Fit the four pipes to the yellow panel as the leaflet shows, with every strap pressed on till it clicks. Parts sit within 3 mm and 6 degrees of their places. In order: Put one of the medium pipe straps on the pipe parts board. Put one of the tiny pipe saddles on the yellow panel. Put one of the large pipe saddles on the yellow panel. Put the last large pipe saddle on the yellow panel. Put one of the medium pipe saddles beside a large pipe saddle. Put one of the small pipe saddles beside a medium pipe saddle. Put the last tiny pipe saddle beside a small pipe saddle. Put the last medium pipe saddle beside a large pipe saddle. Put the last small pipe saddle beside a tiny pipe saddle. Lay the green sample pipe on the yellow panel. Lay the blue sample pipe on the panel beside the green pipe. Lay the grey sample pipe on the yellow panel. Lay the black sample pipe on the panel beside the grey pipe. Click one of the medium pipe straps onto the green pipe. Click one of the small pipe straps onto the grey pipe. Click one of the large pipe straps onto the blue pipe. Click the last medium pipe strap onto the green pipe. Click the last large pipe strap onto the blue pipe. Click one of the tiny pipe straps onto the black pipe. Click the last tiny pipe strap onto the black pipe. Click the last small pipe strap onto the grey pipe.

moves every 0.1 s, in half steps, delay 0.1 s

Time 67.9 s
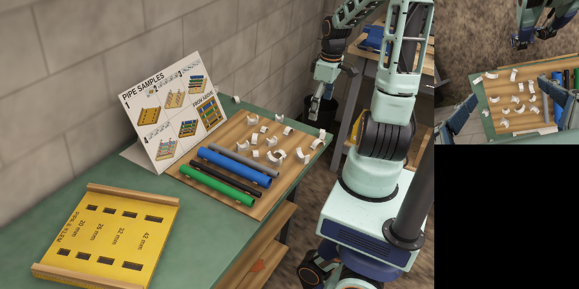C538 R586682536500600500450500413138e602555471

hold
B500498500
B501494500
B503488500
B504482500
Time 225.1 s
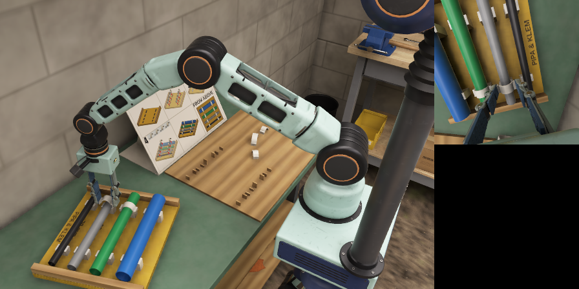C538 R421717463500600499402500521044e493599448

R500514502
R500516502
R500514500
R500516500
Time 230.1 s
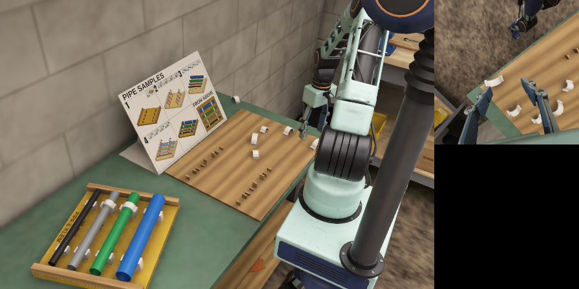C538 R589712548499600500417499445075e591578487

R536534516502496498500
R515522507502498498500
hold
R502500500
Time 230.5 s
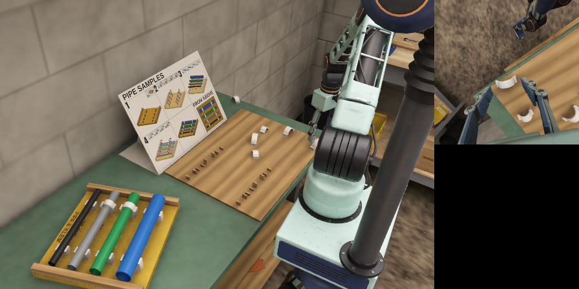C538 R596718552499600500418499442075e597584491

R500500500
R500502500
R500514500
R500530500
R500538500
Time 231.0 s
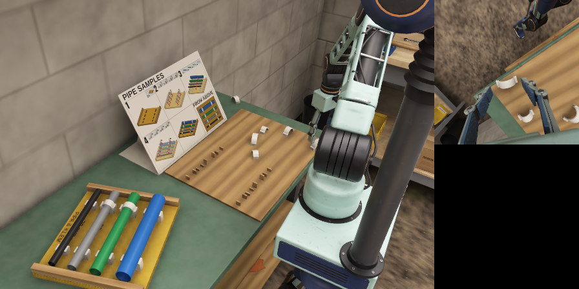C538 R596719552499600500418500442075e597585491

R498538500
R498530502
R500520500
R502510500
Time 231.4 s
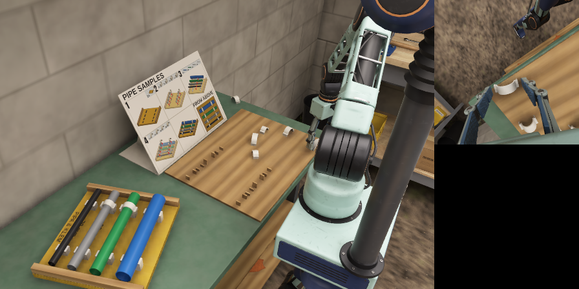C538 R596727552499600500418499442075e597590495

hold
hold
R500500500500500500476
hold
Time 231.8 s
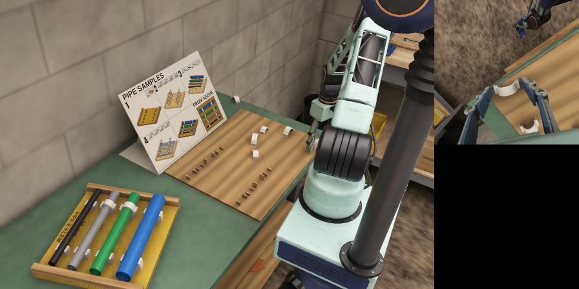C538 R596728552499600500418500442075e597590495

hold
hold
hold
hold
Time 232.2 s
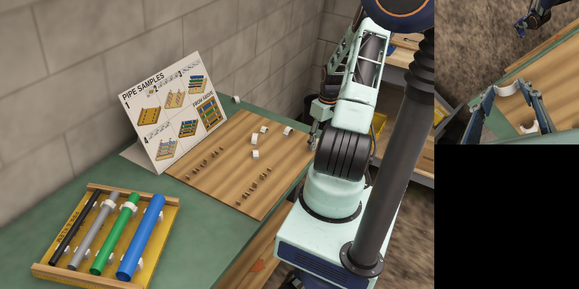C538 R596728552499600500418500442060e597591496

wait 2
R498476500
R494452497
R480434486500504500500e489454468
R462432473500508500500e478446462
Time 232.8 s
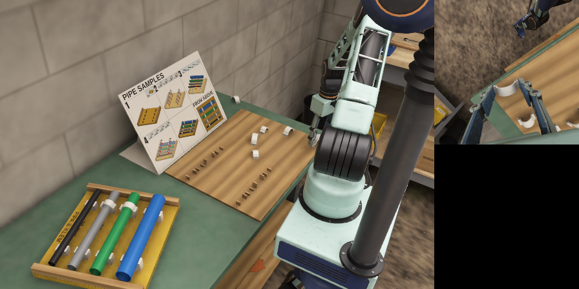C538 R595721551499600501418500443060e596587493

R440438461500510500500e462442459
R423450450498512500500e454446462
R416464445498514500500
R414476445498514502500
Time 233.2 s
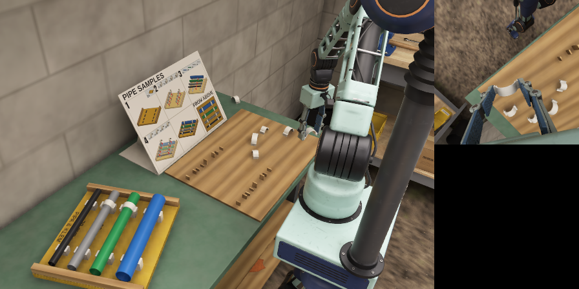C538 R581709542500600501414501450060e589574484

R412486444498514502500
R409490442498516500500
R411494442500514500500
R411498442500514502500
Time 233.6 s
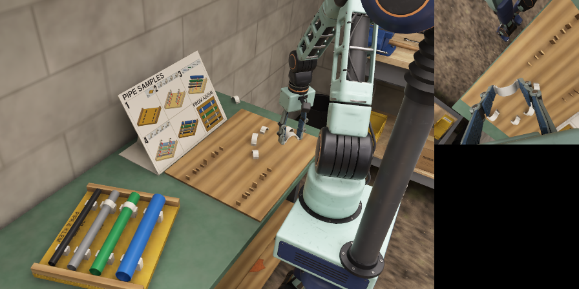C538 R562706529500600501408501460060e577567477

R411500440498516502500
R411500442498516502500
R409500442500514502500
R411498442500514500500
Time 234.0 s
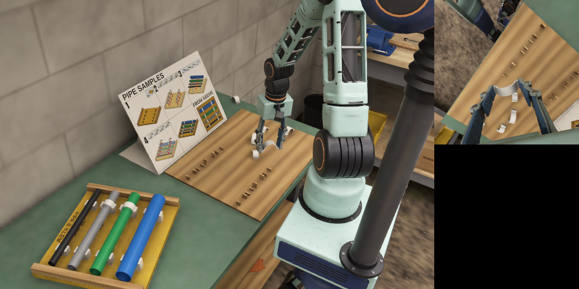C538 R543706516500600501404500471060e565563472

R411500442500514500500
R409500442498514502500
R409500440498514502500
R413500440500516502500e459500481
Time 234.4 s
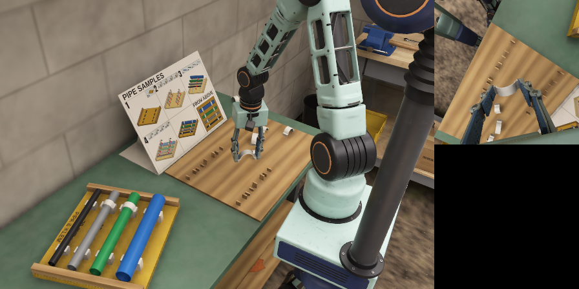C538 R523705502500600500402501481060e554561466

R411500442500516502500
R411500442500514502500
R409502442498514500500
R409500440500516502500
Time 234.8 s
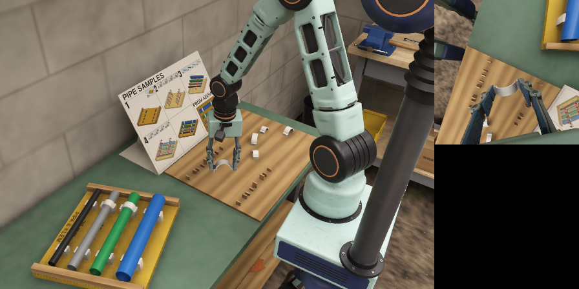C538 R504706489500600500400501492060e543561461

R409500442500516502500
R409502442500514502500
R409506442498514500500
R411506442500514502500
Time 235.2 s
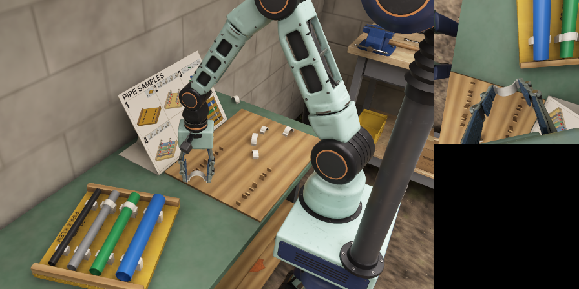C538 R485706476501600500400501504060e532564455

R413508440500514502500
R411512442500514502500e448526481
R416522447500514502500
R427528453500512502500
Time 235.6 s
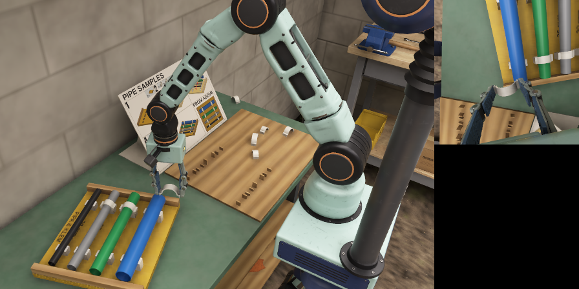C538 R466708463501600500401501515060e520569450

R449532465500508502500
R469534480500506502500
R485524491
hold
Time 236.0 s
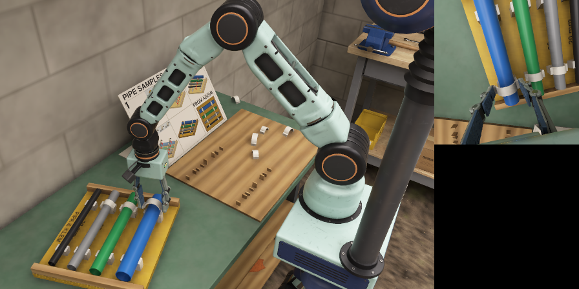C538 R456715456501600499402501521060e510576447

hold
hold
R500508502
R500514500
